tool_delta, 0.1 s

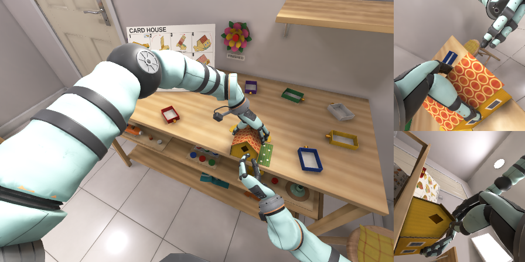R 136 469 281, 16 0 99, -86 -50 14, 13, tips 12 27 104, 19 52 106, 3 53 106. L 155 483 382, 0 100 0, -91 0 41, 81, tips 13 12 102, 18 -89 104, 3 -88 105. Base. Camera 548, -4 75 66, 100 5 0

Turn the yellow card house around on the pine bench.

R513509469499499515512t501494500i499506499m501505499 L505544501500500481492t501491502i500510502m500505501 B500500500
